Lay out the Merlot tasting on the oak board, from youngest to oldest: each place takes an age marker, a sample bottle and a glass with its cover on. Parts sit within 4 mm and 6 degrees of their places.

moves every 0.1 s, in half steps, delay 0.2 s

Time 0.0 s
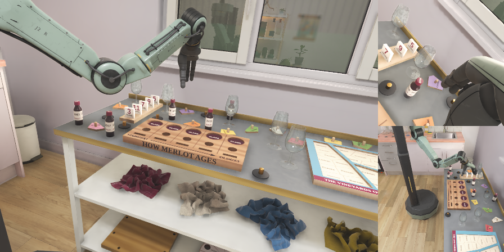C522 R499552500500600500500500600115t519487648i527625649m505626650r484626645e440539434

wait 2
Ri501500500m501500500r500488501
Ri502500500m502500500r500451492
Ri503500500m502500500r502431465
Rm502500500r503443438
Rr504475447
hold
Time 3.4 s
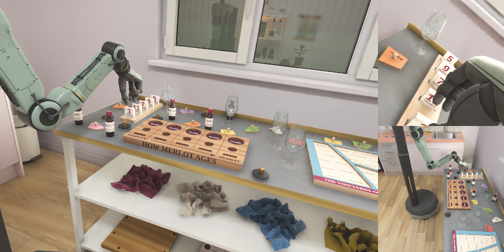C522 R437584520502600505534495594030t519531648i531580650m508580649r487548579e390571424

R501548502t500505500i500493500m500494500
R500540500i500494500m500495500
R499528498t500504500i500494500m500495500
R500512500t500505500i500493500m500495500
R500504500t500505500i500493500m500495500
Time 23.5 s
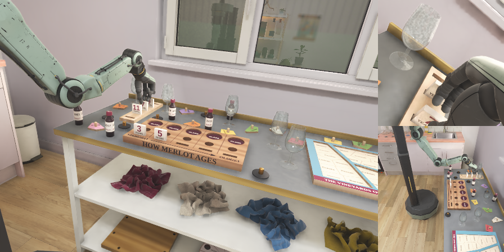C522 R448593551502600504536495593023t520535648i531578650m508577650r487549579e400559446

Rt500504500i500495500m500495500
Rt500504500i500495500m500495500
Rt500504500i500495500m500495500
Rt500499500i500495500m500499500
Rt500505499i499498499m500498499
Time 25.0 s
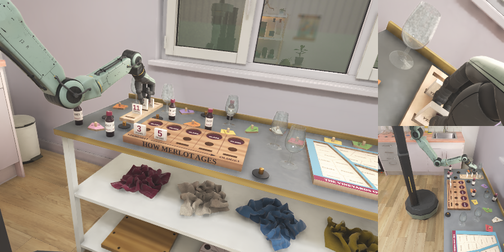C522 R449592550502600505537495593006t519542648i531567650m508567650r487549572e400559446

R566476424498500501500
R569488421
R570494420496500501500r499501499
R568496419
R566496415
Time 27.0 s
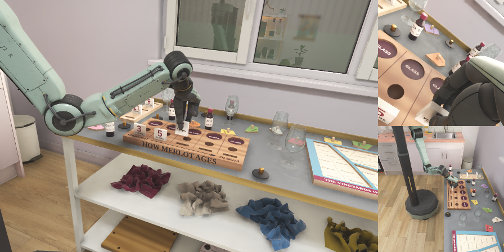C522 R501584455500600501536499593006t519542648i531567650m508567650r486551567e419564407

R500520500
R500514500
hold
R498500501
hold
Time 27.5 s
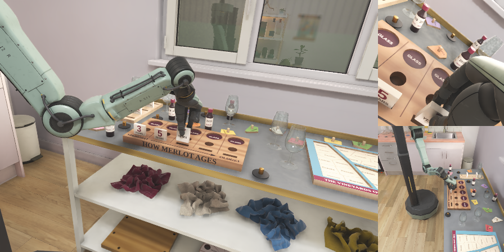C522 R502588452500600500536500593006t519542648i531567650m508567650r486551567e419564406

hold
hold
R501508502500496500500
R501514502500494500500
R501516502
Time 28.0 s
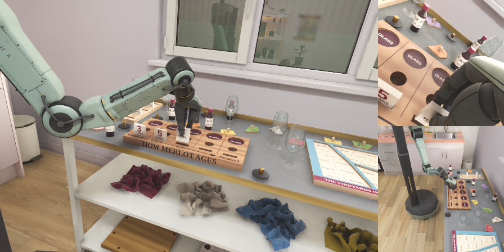C522 R502588452500600500536500593006t519542648i531567650m508567650r486551567e419564406

R500516500
R499516498504500500500
R499516496508500499500t503522492i497488495
R500514496506500498500
R501510497504500499500
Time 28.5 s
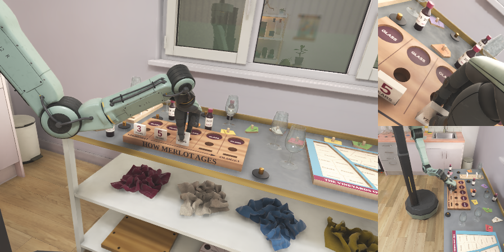C522 R502593452500600502534498594006t520542648i531567650m508567650r486551567e418565405

R499506498
hold
hold
Rt502517495i498491497m500491496
R500500500t501506499i499497499m500497499
Rt500499500i500501500m499500500
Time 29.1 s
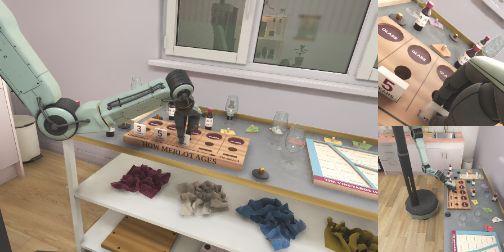C522 R502595452501600504534496594006t520542648i530567650m508567650r486551567e416566404

Rm499501500
R500500500i500501500
Rt500500499m500501500
Rt500498500i500503500m500503500
Rt500494499i500507499m501509499r500499503
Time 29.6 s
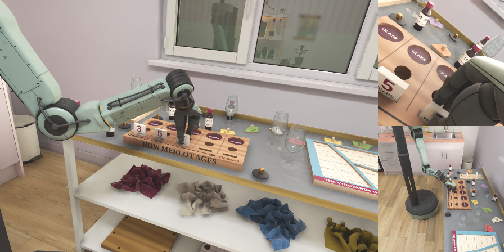C522 R502595452501600504534496594010t519540649i530569650m507569651r486551567e416566404

Rt500495500m501507499r500499506
Rt500498500i500504500r501499506
R500496500t500499500i500503500m500502500r501499507
R500480500t500496500i500505500m500505500r500499506
R498464501i500506500m500505500r500499505
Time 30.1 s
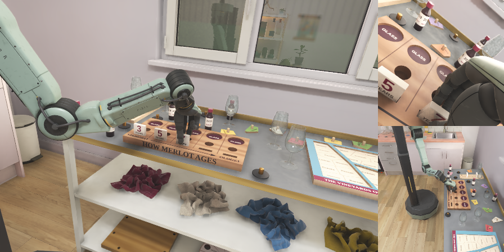C522 R502595452501600504534496594023t519535648i530576650m508577650r486550574e416566404

R498454501
R496452508
R477454536
R454462566
R443472581
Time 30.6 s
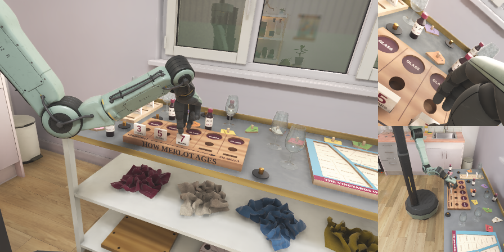C522 R502584453501600504534496594032t519531648i530582650m508582650r487549580e419564405

R441482586
R441488586502500499500
R441492586
R442492590
R445492591
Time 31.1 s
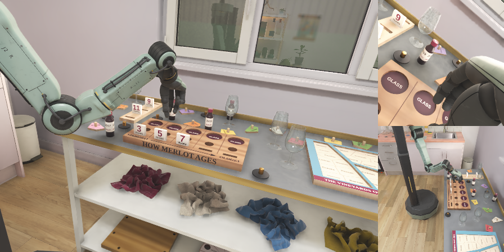C522 R486578476501600504534496594032t519531648i530582650m508582650r487549580e413566413

R447492592
R452492593
R455492596
R460492598
R463492599
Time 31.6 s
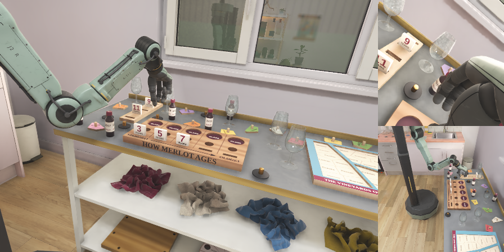C522 R471576502501600504534496594032t519531648i530582650m508582650r487549580e408566423

R467492600
R471492600
R474492602
R477494603
R479498604
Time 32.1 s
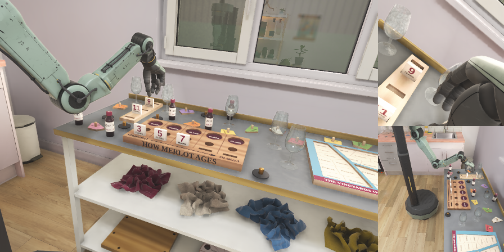C522 R462574531501600504534496594032t519531648i530582650m508582650r487549580e407560438

R479504604
R482512599504500499500
R484526583
R488538564
R493538539
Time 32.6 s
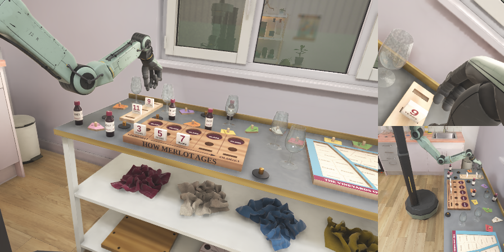C522 R455575559501600504534496594032t519531648i530582650m508582650r487549580e408549456

R499532515
R503520501
hold
R502500499
hold
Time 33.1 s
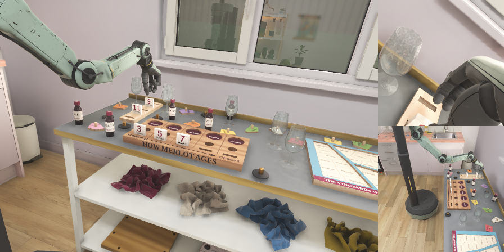C522 R454583566501600505534495594032t519531648i530582650m508582650r487549580e407545460

R500502500t500502500i500499500m500499500
R500516500t500505500i500496500m500495500
R500534500
R500546500t500504500i500496500m500495500
R500548500t500503500i500496500m500495500
R499538498t500503500i500496500m500495500
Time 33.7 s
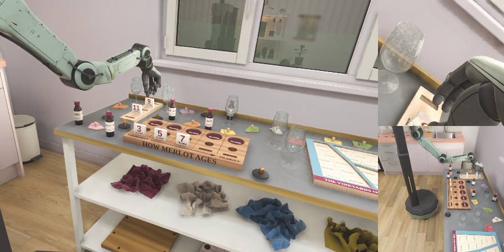C522 R454587566501600505534495594025t519535648i530579650m508578650r487549580e406546459

R499526498t500503500i500496500m500495500
R500514500t500503500i500496500m500495500
Rt500503500i500496500m500495500
Rt500503500i500496500m500495500
Rt500499500i500495500m500499500
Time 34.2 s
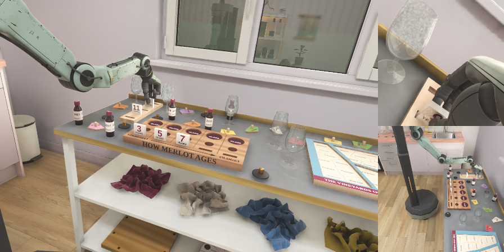C522 R454596566501600505534495594013t519539648i530573650m508570650r487549580e406547458

Ri500495500m500501499
Rt500501500i500499500m500499499
Rt501511497i500498498m500494498r500500499
Rt502519494i499494497m499491496r500500496
R500498500t502524492i498490496m499489495
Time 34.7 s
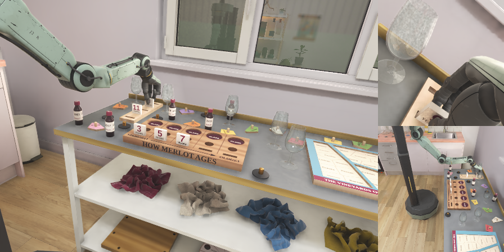C522 R454596566501600505534495594010t519538649i531568650m508568650r487549580e406547458

R500486500t502522492r500500496
R500470500r500500497
R500452500t502521493m499489495r500500497
R499440498r500501497
R500432500
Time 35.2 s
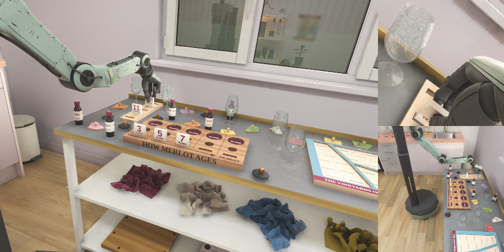C522 R454593566502600505534494594006t520542648i531568649m508567649r487549574e406547459

R500440500r500501497
R500504500
R500564500498500501500r500501497
R501544497
R504482494
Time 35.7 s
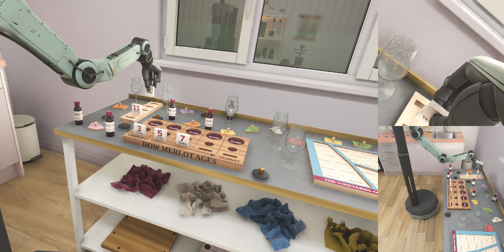C522 R454581566502600506534494594006t520542648i530568649m508567650r487550570e407545460

R509434484
R517412470
R527414453498502501500
R537430435
R545454421
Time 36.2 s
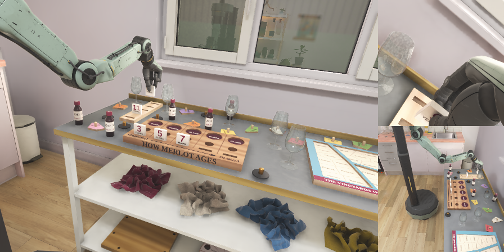C522 R456575563502600505534494594006t520542648i530568649m508567650r487551568e408545459

R551474413
R553494408
R555506407
R555514407
R553518408496500501500
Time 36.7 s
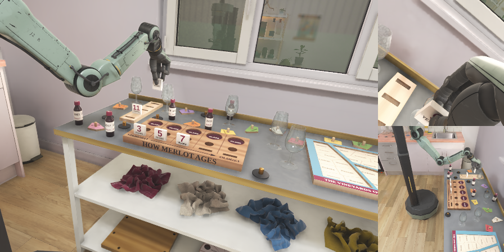C522 R469564541502600505535495594006t520542648i530568649m508567650r487551568e414549450

R553518408
R553516408
R551518408
R552518410499500503500
R552518410
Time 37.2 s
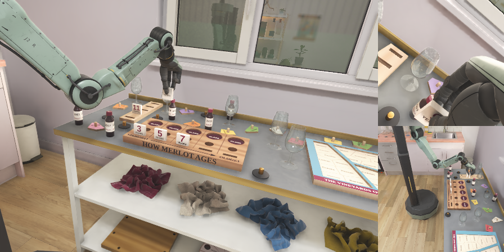C522 R483568515501600504535496594006t520542648i530568649m508567650r487551568e420555436

R554516409
R551516408
R551516408498502501500
R552516410t501521492m499488494r500501499
R552516410
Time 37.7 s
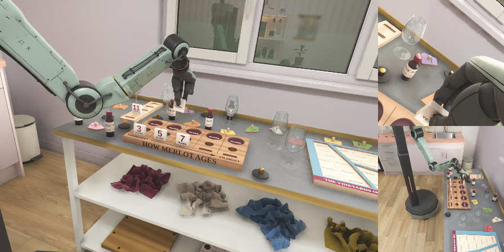C522 R498573490500600504535496594006t520542648i530568649m508567650r487551568e425557423

R552518410
R552518410
R552520410
R551524413
R545530421498500501500
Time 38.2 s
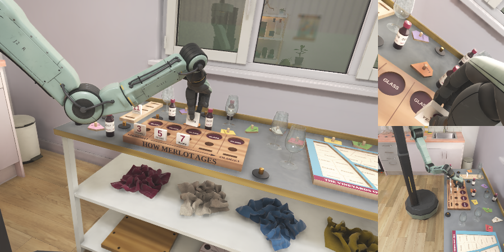C522 R512578465499600504535497593006t520542648i530568649m507567650r487552567e431556412

R539530432
R524520457
R510510481
R502512495
R500518500
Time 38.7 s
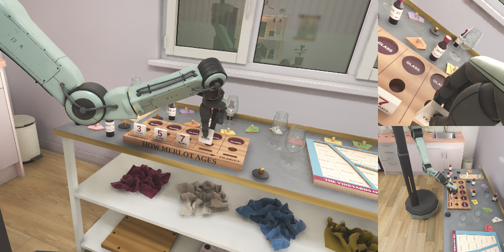C522 R524585445499600503535497593006t520542648i530568649m507567650r487552567e436553403

R500514500
hold
hold
hold
R497504499500494496500t500520493m500488494
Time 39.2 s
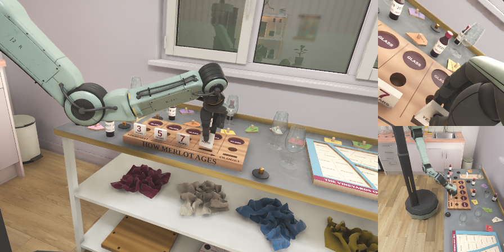C522 R524588444499600503535498593006t520542648i530568649m507567650r487552567e436553403

R495508498503488490500
hold
R499500498501496497500
R500498500500498500500
R500500500
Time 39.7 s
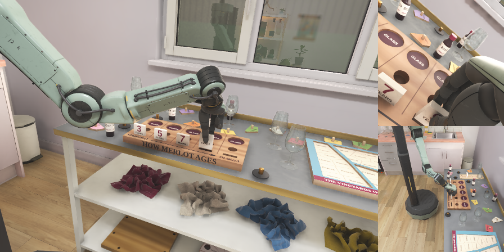C522 R524589444503600504530495595006t519542648i530568649m508567649r487552567e435554402

hold
R500504500
R501508502
R501512502
R500514500
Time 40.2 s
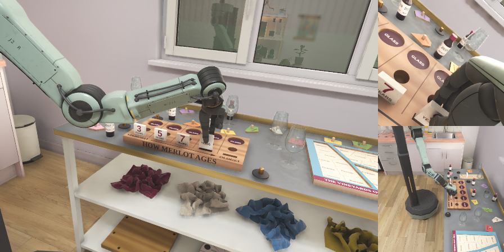C522 R524590444503600504529495595006t519542648i530568649m508567649r487552567e435554402

R500516500
R500516500
R500514500
R500510500
R500504500
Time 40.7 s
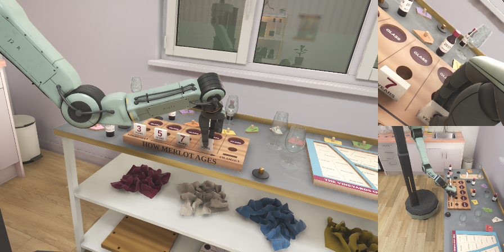C522 R524594444503600504529495595006t519542648i530568649m508567649r487552567e434554402

hold
hold
R500502500501500502500t500510497i499495499m499494497
R500500500t499500500i500499500m500499500
Rt500499500i500501500m500501500
hold
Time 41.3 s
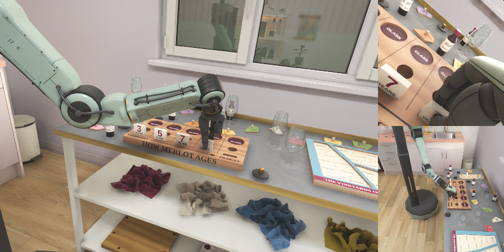C522 R524595444503600504529495595007t519542648i530568650m508567650r487552567e434554402

Rt500500499i500501500m500501500
Ri500501500m500501500
R500498500t500496500i500505500m500505500r500500501
Rt500495501i500506500m500508500r500498506
Rt500496501m500506500
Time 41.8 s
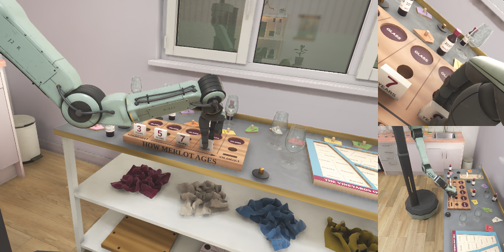C522 R524595444502600504529495595011t519539648i531570650m508569650r487552567e434554402

Rt500499500r500499506
R500496500i500502500m500501500r500499506
R500480500t500497500i500505500m500505500r500499506
R498462501t500495500i500506500m500506500r500499504
R496452501
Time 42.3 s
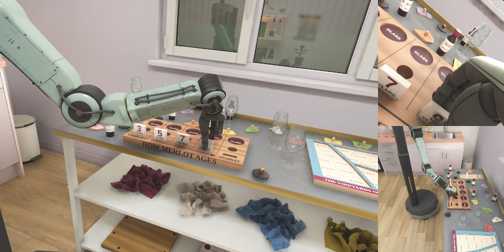C522 R524595444502600504529495595022t519535649i531576650m508576650r487549575e435554402

R492452507
R468458535
R441468565
R428480581500502500500
R426488583
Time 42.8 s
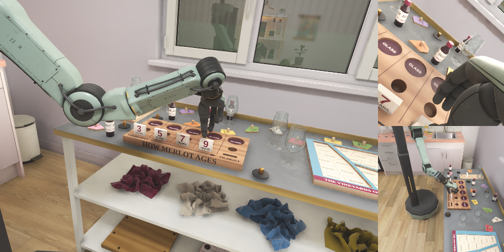C522 R521583447503600505530495595032t519531648i531582650m508582650r487548579e434554404

R428494582
R428498581501500502500
R428498582501502502500
R426498583
R426498581
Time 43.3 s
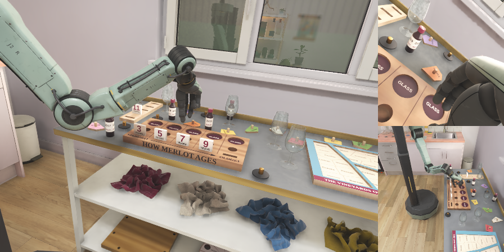C522 R501579470503600504531495595032t519531648i531582650m508582650r487548579e422562412

R428498581
R428498581503502501500
R428498582
R428498582
R428498581
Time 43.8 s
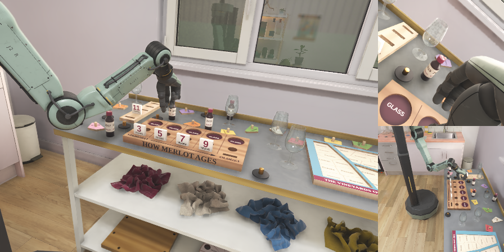C522 R480579493502600504532495594032t519531648i531582650m508582650r487548579e411565420

R426500581501502502500
R426500581
R428500581
R430504580
R436510573
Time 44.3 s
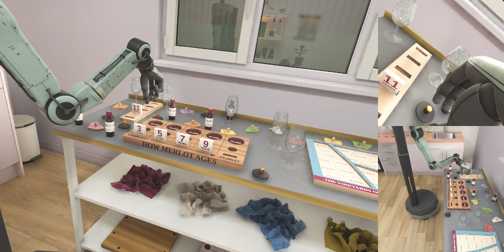C522 R460578516502600504534495594032t519531648i531582650m508582650r487548579e403566429

R446514561
R462518542
R479520523
R493512509
hold
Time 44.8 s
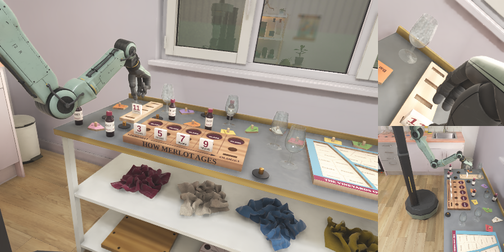C522 R444582534502600504534495594032t519531648i531582650m508582650r487548579e397565437

hold
R500516500500502500500t500502500i500499500m500498500
R500534500t500505500i500496500m500495500
R499546498i500496500m500495500
R499548498t500504500i500495500m500495500
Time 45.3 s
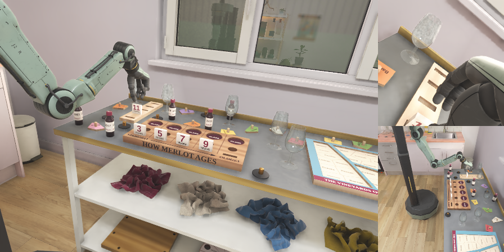C522 R443585535502600505534495594032t519531648i531582650m508582650r487548579e396565436

R499540498t500503500i500495500m500495500
R500526500502500499500t500503500i500495500m500495500
R500512500t500504500i500495500m500495500
R500504500t500504500i500495500m500495500
Rt500504500i500495500m500495500
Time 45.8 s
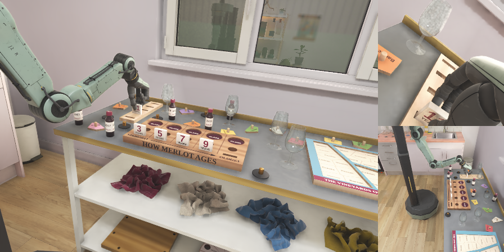C522 R443596535502600505534495594017t519537649i531574650m508573650r487548579e394567433

Rt500504500i500495500m500494500
Rt500499500m500500499
Rt501509497i499497498m499496497r500500499
Rt502518494i498494497m499493496r500500496
Rt503524491i498491496m499490495
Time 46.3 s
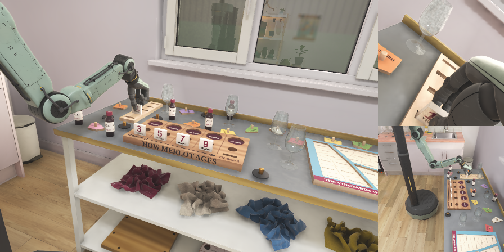C522 R443596535502600505534494594009t519539649i531568650m509568651r487548579e393567433

R500498500t502522492i498490496r500500496
R500486500r500500497
R500476500m499490496r500500497
R500478500r500501497
R503482497
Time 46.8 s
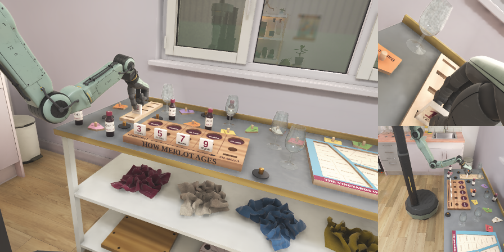C522 R443595535502600505534495594006t519542648i530568650m508568649r487549574e394567433

R519472482r500501497
R538460464
R557462447r500501497
R569470434498500501500
R574478430
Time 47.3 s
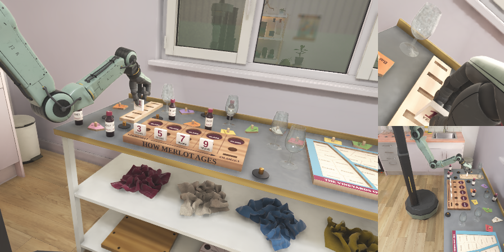C522 R447587531502600505534494594006t519542648i530568650m507567650r487550569e396566433

R576484429
R575488427
R575490427
R573490428
R576490429498502501500
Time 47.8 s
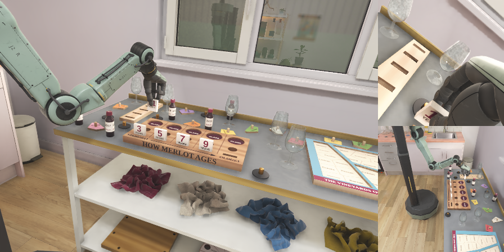C522 R467581512502600505534495594006t519542648i530568650m507567650r487551568e405566427

R576490429
R575490427
R575490427
R576490429497500499500t501521492r500501500
R574490430
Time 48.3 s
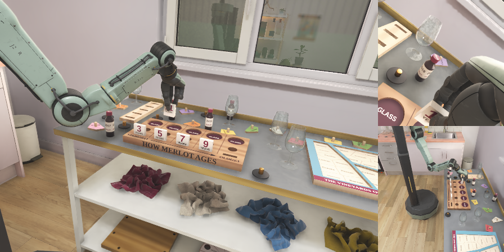C522 R488579491501600505535495594006t519542648i530568650m507567650r487551568e416563421

R573490428
R575490427
R575490427498502501500
R575490427
R574490430
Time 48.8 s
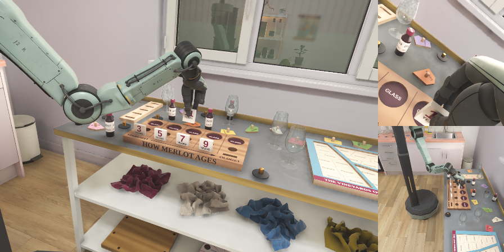C522 R509576471501600504535496594006t519543648i530568649m507568650r487552568e429556414

R574494430
R573498428
R575506427
R572520430
R561542441
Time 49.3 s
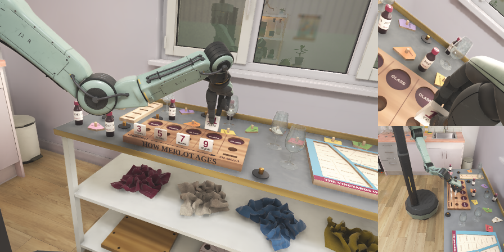C522 R530574451500600503535497593006t519543648i530568649m507568650r487552568e444545406

R549554454
R529522474
R510480492
R500492500
R498530501t500520493m500490495
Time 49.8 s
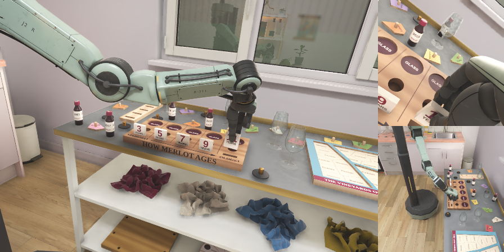C522 R546583436500600503536497593006t519543648i530568649m507568650r487552568e454534400

R498542501
R501530502
R498516501
R498504501
hold
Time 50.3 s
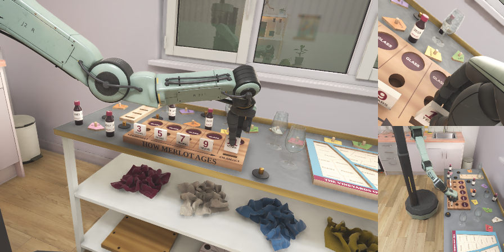C522 R546587436501600503536497593006t519542648i530568649m508568650r487552568e454534400

hold
R500508500498496501500
R500516500498494501500
R500518500500496500500
R500516500
